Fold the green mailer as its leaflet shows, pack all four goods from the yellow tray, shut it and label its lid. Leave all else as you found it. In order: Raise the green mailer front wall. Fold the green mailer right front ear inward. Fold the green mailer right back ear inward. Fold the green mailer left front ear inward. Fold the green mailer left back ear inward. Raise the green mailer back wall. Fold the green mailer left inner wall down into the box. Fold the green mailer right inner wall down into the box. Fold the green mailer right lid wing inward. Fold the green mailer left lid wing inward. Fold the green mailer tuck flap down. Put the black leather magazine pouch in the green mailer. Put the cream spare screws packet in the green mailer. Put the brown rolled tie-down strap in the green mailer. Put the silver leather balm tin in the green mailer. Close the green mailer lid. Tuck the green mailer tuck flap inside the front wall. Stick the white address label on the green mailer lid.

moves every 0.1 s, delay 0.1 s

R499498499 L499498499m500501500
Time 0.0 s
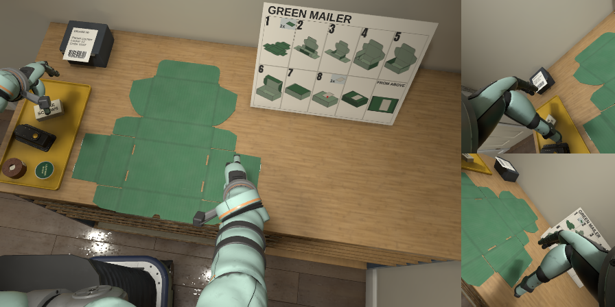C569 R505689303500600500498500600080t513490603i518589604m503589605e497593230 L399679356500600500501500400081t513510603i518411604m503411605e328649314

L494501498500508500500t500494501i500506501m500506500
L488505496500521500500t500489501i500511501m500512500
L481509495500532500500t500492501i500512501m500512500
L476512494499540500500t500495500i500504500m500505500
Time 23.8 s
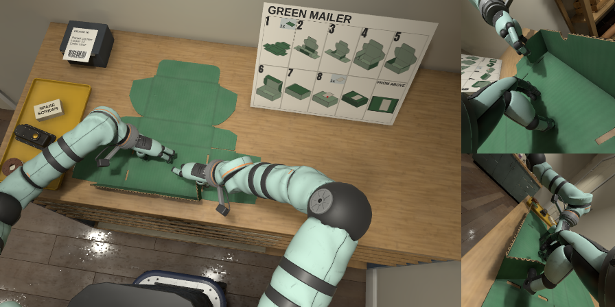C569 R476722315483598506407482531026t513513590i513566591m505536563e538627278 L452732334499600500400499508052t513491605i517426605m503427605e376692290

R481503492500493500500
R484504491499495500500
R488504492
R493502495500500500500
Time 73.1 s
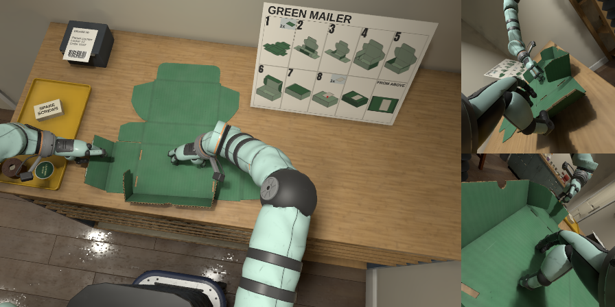C569 R475732331499600500401499514060t513502604i518573605m503575605e528640285 L416720329530595504405530490022t516483588i513434592m505463562e334666278

L497493500e496494497
L486492501t499503501e492491493
L489495501t497502501
L497498501t496501501
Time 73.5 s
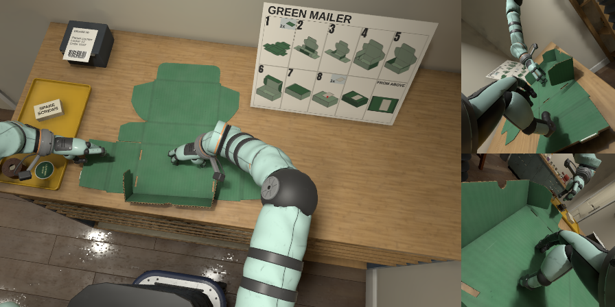C569 R475732331499600501401499514060t513502604i518573605m503575605e528640285 L413717329531595504405531490025t517487590i513434592m505463562e332663276

hold
Lt498500500
hold
Lt499500500
hold
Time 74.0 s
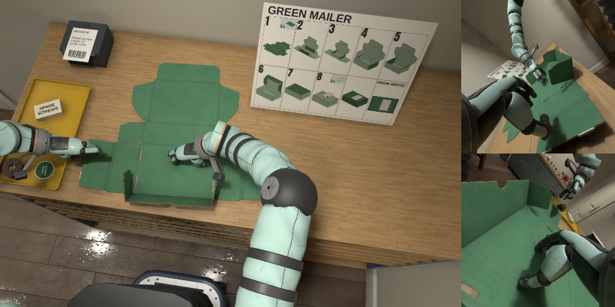C569 R475732331499600501401499514060t513502604i518573605m503575605e528640285 L413717329531595503405531490026t513487590i513434592m505463562e332663276

L502500500
hold
hold
L508502514499499503500
L516505529499499505500
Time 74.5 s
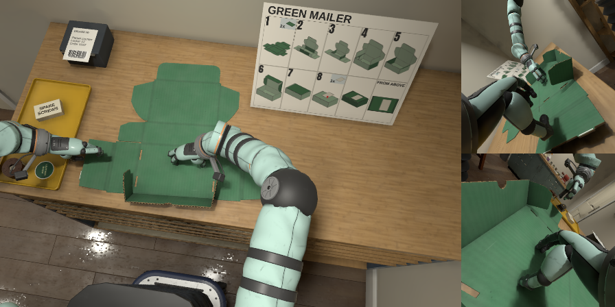C569 R475732331499600501401499514060t513502604i518573605m503575605e528640285 L415718332529596503405529490026t513487590i513434592m505463562e334664279

L522506539499499507500
L525508543499498509500
L524514542500498509500
L521519538500498508500
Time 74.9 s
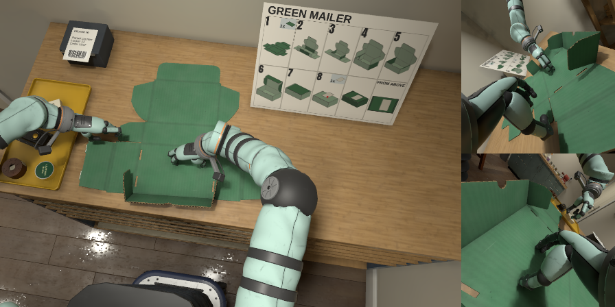C569 R475732331499600500401499514060t513502604i518573605m504575605e528640285 L425724351517599501402517488026t513487590i513434592m505463562e351667292

L513526524500498505500e534510515
L505531509
L501522502
L501511500
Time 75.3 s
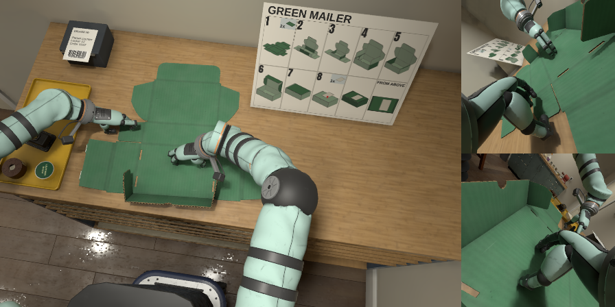C569 R475732331499600501401499514060t513502604i518573605m504575605e528640285 L427734355514599501402514487026t513487590i513434592m505463562e362672296

L502506501
L503503501
L504501500
L505500500
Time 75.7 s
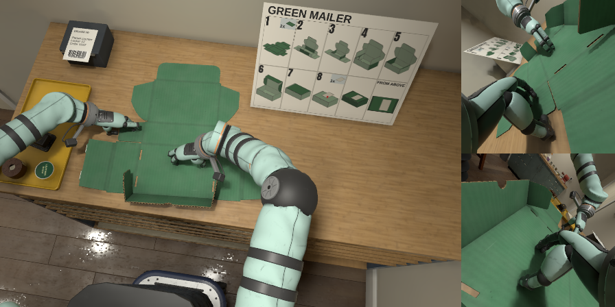C569 R475732331499600501401499514060t513502604i518573605m503575605e528640285 L429736355514599502402514486026t513487590i513434592m505463562e363674296

L505499500
L506499500
hold
hold
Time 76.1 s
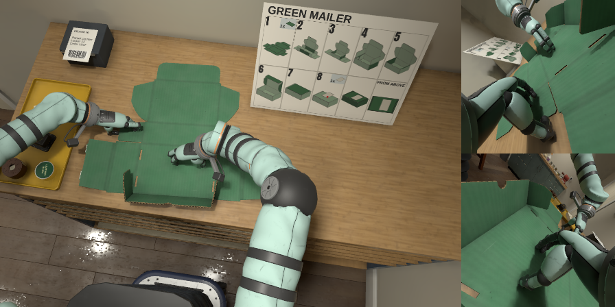C569 R475732331499600501401499514060t513501604i518573605m503575605e528640285 L429735355514599502402514486028t513489591i513434592m505463562e363673296

Lt501497499
L504499500500500499500
L504497500500500498500t501496499
L504495500500500497500
L505492499501500496500t501495498
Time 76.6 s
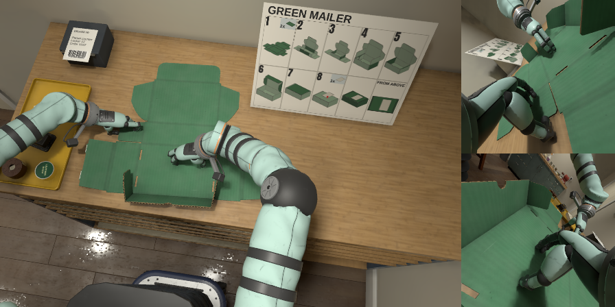C569 R475732331499600500401499514060t513501604i518573605m503575605e528640285 L429734355517598502402517486028t513489591i513434592m505463562e362674296

L505490499501500495500
L506489500500500494500
L507488500500500493500t502495498
L509487499501500491500t502494497
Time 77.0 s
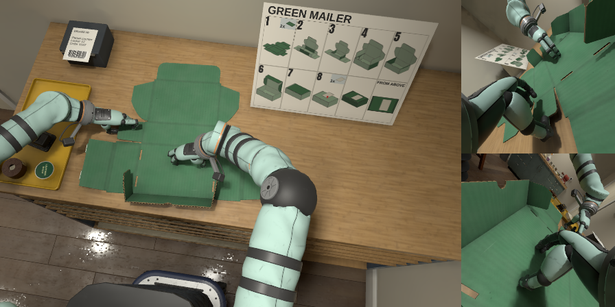C569 R475732331499600501401499514060t513501604i518573605m503574605e528640285 L430729355526596503404526487027t513488591i513434592m505463562e360674294

L511486499501500490500
L513487499501500490500
L515489498501500490500
L517491498501500491500e502513496
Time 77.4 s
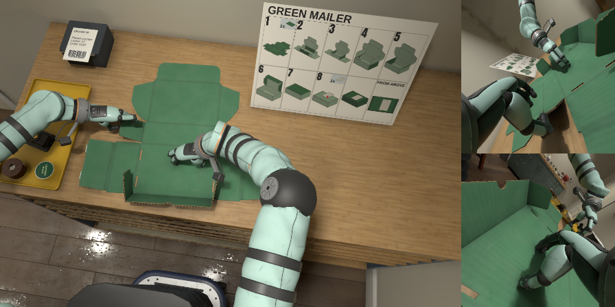C569 R475732331499600501401499514060t513501604i518573605m503575605e528640285 L434722355539592505409540487021t513483588i513434592m505463562e358676293

L518493499501500494500t502500500e505511498
L519495499t502502501
L519497499499499499500t502503502
L520502501498496506500t502504502
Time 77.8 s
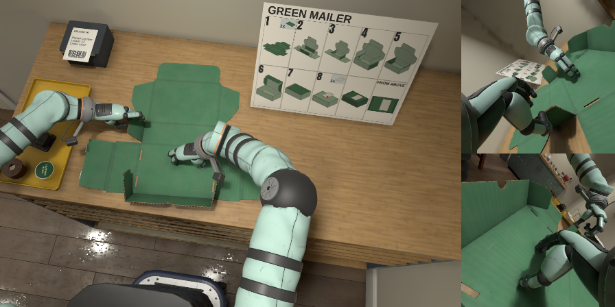C569 R475732330499600501401499514060t513502604i518573605m503575605e528640285 L441718354541591506410542486020t514481588i513434592m505463562e360678293

L521506502497494513500t502505502
L522510501497495515500t501508503
L522513500497498513500t499509503
L522510500498500513500t499505501
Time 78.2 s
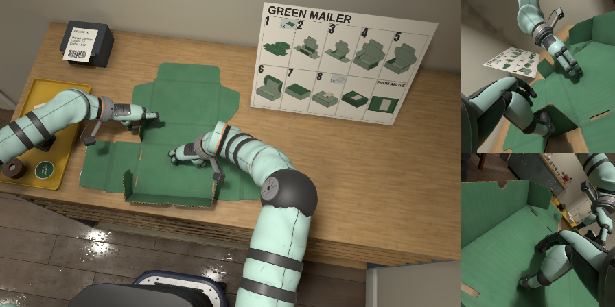C569 R475732331499600500401499514060t513502604i518573605m504575605e528640285 L450723354521598503404521480027t515488591i513434592m505463562e368670299

L522510499498500514500t498502500
L520510500498499512500
L517511500498500510500t500500499
L514512499499500506500t501499500e522498504
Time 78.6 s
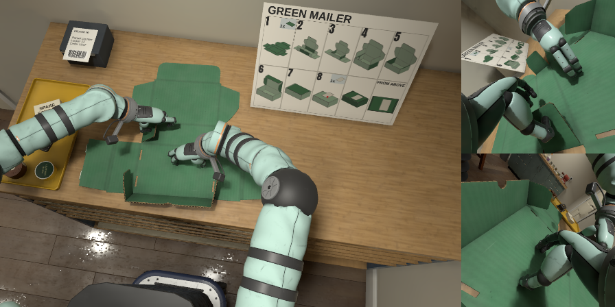C569 R475732331499600501401499514060t513502604i518573605m503575605e528640285 L457728354504600500402504480028t514490591i513434592m505463562e381666303

L510511499
L505506500t502498500
L502502500t502498499
hold
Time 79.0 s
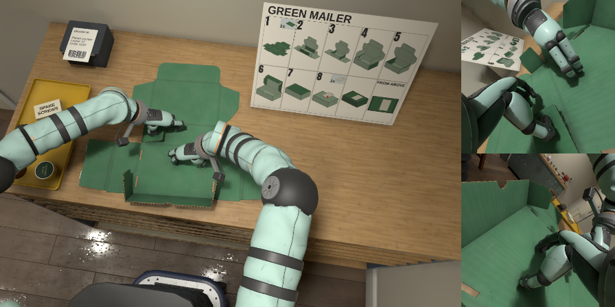C569 R475732331499600501401499514060t513502604i518573605m503575605e528640285 L459730354503600501402503479026t516488590i513434592m505463562e384667303

hold
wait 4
L489492501501500495500
L479483502502500491500
L473475502502500488500t501500500
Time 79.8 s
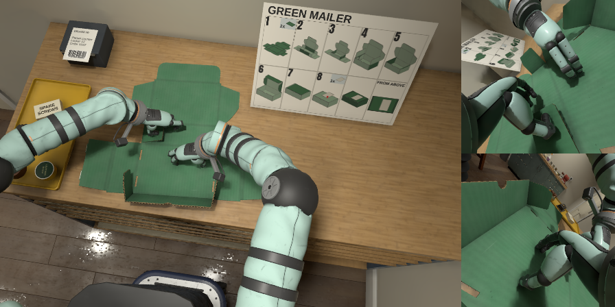C569 R476732331499600500401499514060t513502604i518574605m503576605e528640285 L456728354508600502403508479026t516487590i513434592m505463562e377667302

L472471502502500487500t500500501
L478472502502500490500t498500501
L486477502501500493500t497500500
L493485501500501495500t497500500
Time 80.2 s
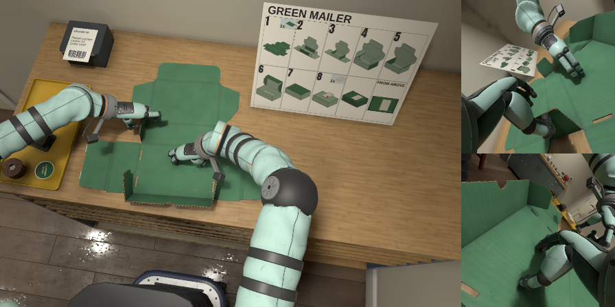C569 R475732331499600501401499514060t513502604i518573605m503575605e528640285 L446716355524597506405525480026t515487591i513434592m505463562e363666298

L497493501
hold
hold
hold
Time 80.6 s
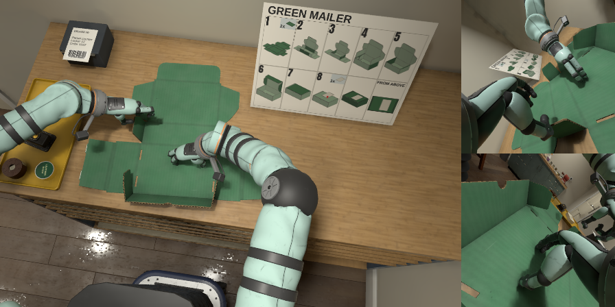C569 R475732331499600500401499514060t513502604i518573605m503575605e528640285 L444713355527596505406528480026t513487591i513434592m505463562e362667298

hold
Lt501501503i500497504m500500503
Lt502507510i501490511m499496519
Lt501515513i502482512m498477536
Lt500520509i504481507m499456537
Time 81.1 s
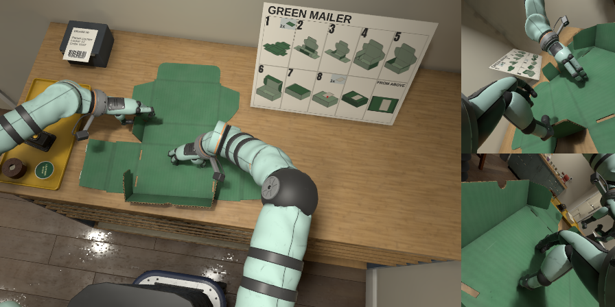C569 R475732331499600500401499514060t513502604i518573605m503575605e528640285 L444713355527596505406528480034t514491597i513427600m504463574e362667298

Lt500515503i503489502m500457523
Lt499508500i503496500m499469507
Lt499504499m500484500
hold
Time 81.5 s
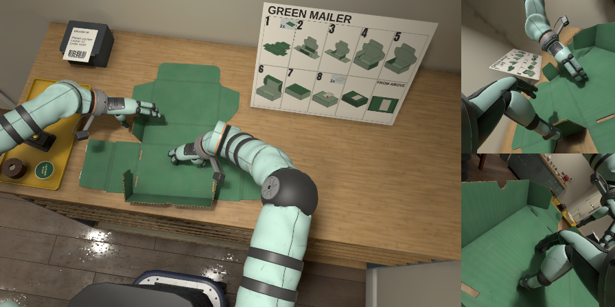C569 R475732331499600501401499514060t513502604i518573605m503575605e528640285 L444713355527596505406528480081t514509604i517411604m504416606e362667298

Lm500496500
L500499500t499494501i500502501m500503500
L496497497496505506500t500488501i500507501m500509500
L491495494491511514500t500484501i500512501m500512500
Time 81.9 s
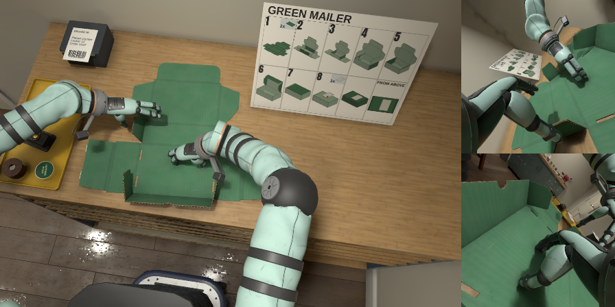C569 R475732331499600501401499514060t513502604i518573605m503575605e528640285 L444713354526597504405526481081t513507604i518412605m504413605e363665298

L490501492489513517500t500487500i500512500m500512500e522481511
L490510492489513516500t500494500i500511500m500512500
L493518496493508511500t500497500i500505500m500503500
L498524499t500486499i500506500m500503500
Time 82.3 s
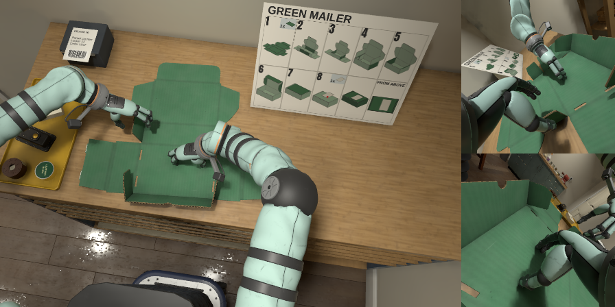C569 R475732331499600500401499514060t513502604i518573605m503575605e527640285 L438717351502599487400501498052t513493604i518428606m504428605e372661302

L500518500t500497500i500501500m500502500
Lt500497500i500501500m500501500
Lt501486498i499511499m500507499
Lt500502500i500501500m500502500
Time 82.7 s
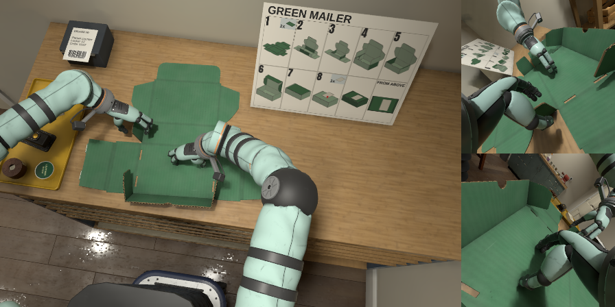C569 R475732331499600500401499514060t513502604i518573605m503575605e528640285 L438721350501599486400500498045t513487604i518430606m504429605e373664302

Lt500501500i500501500
Lt499500501i500503500m500504500
Lt500497500i500505500m500505500
Lt500496500i500505500m500505500
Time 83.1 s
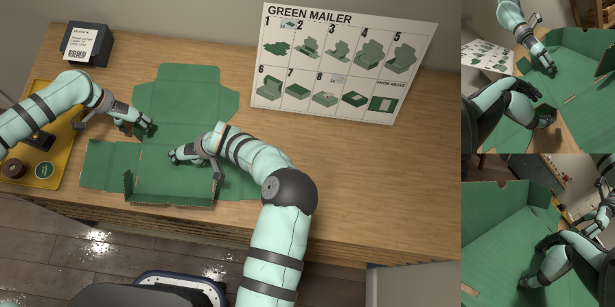C569 R475732331499600501401499514060t513502604i518573605m503575605e528640285 L438721350501599486400500498036t513483604i518436605m504434605e373664302

Lt500496500i500505500m500505500
Li500505500m500505500
Lt500497500i500506500m500505500
Lt500497500i500506500m500505500
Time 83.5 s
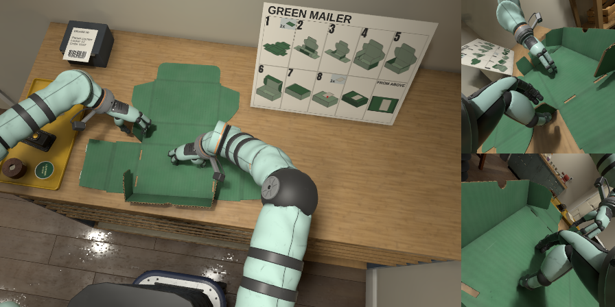C569 R475732331499600501401499514060t513502604i518573605m503575605e528640285 L438721350501599486400500498024t513479604i518443605m504441605e373664302

Lt500496500i500506500m500505500
Li500506500m500505500
Lt500496500i500506500m500505500
Lt500496500i500506500m500505500
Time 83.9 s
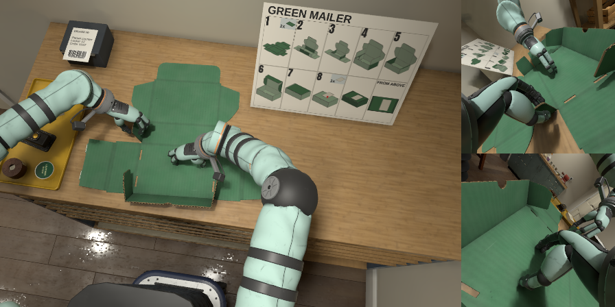C569 R475732331499600501401499514060t513502604i518573605m503575605e528640285 L438721350501599486400500498014t513475604i518450606m504447605e373664302

Lt500496500i500506500m500505500
Lt499496500i500506500m500505500
Lt499496500i500505499m500505500
Lt500495500m500505500
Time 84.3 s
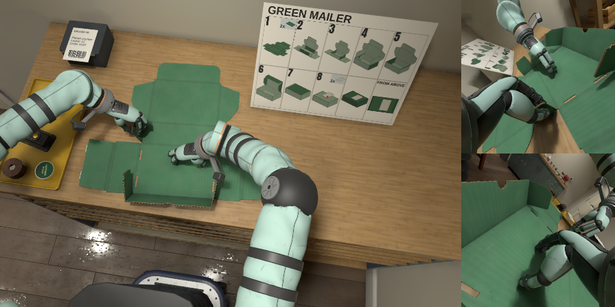C569 R475732331499600500401499514060t513502604i518573605m503575605e528640285 L438721350501599486400500498003t513471605i518456606m504453605e373664302

Lt500498500m500505500
Lt501487495i499510496m500503498
Lt504472486i498519491m500507495
Lt506462475i497526484m501512492
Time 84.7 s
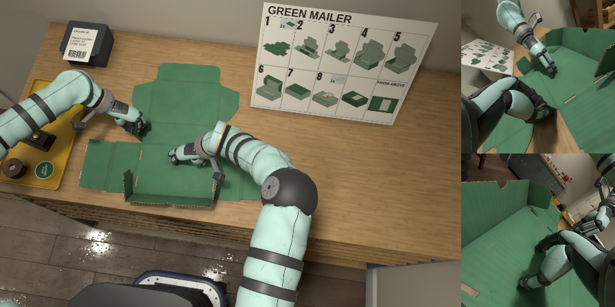C569 R475732331499600500401499514060t513502604i518573605m503575605e528640285 L438721350501599486400500498000t513468604i518458605m503456605e373664302

Lt506464476i497526483
L501500500500501500500t506464477i497527483m502513493
L504500497501503501500t507463476
L507500493502504501500
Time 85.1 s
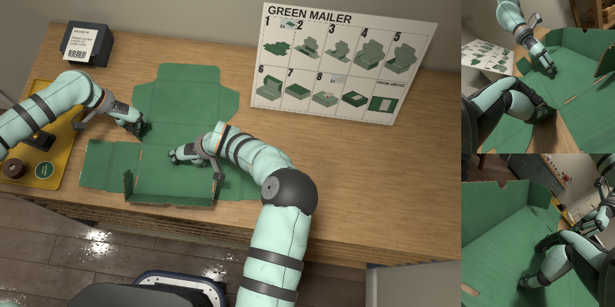C569 R475732331499600500401499514060t513502604i518574605m503575605e528640285 L439721350500599487400500500000t512468604i518459605m502457604e373664302

L506501490503503501500
L502503488503501500500
L500504487504500500500
L499505485504501500500
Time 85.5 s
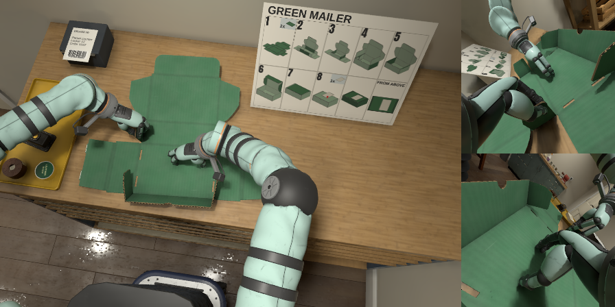C569 R475732331499600500401499514060t513502604i518574605m504575605e528640285 L440721346500600492400500502000t512467604i517459605m502457604e369663301

L499507485503501500500
L500508485503500500500e488499496
L499510486503500500500
L499511487503500500500
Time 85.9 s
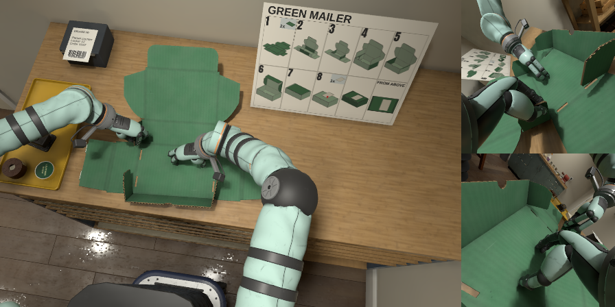C569 R475732331499600500401499514060t513502604i518574605m504575605e528640285 L440722341500600500400500502000t511467604i517459605m503458604e363662299

L499512488503500500500
L499514489503500500500
L500514490503500500500
L500514492503500501500
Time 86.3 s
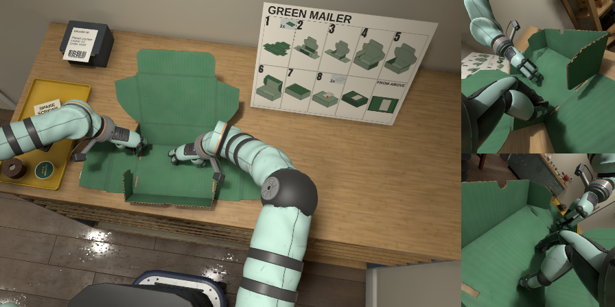C569 R475732330499600501401499514060t513502604i518574605m503575605e527640285 L440726336501600508400500502000t511467604i517459605m503457604e359663297

L499514494502500501500i497528482m502510494
L498513495501500500500
L498511497501500500500
L498509499
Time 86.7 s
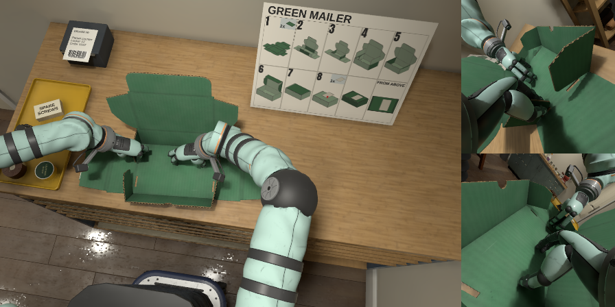C569 R475732330499600501401499514060t513502604i518574605m503575605e527640285 L439730334500599512400500503000t511467604i517459605m501457603e357664296

L499506499500500500500
L499505500
hold
hold
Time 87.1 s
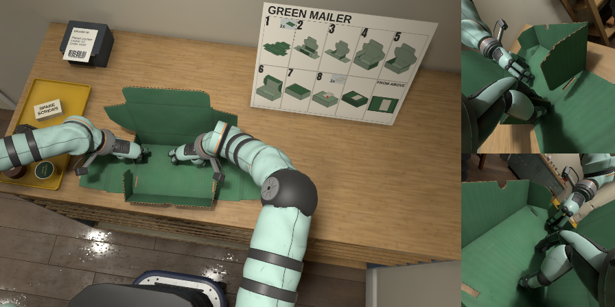C569 R475732330499600501401499514060t513502604i518574605m503575605e527640285 L439731334501599513400500503000t511467604i518459605m501456604e357665296

R501497498
R501481498
R500461500500501500500t500499500i500501500m501500500
R500452497501503499500t500499500m500501500
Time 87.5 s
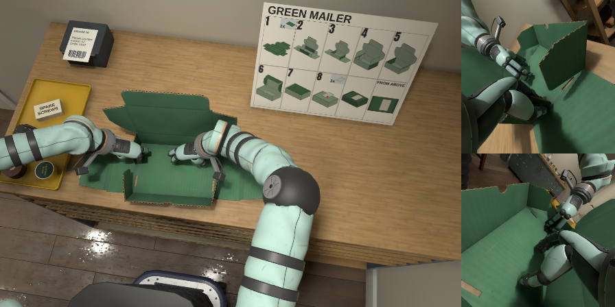C569 R476724331499600500401499514058t513504604i518575606m504575605e528632284 L439731335501599513400500503000t511467604i518459605m501457603e356664296

R500511497500500500500 L499498498500500500500
L500498498
hold
R501499500
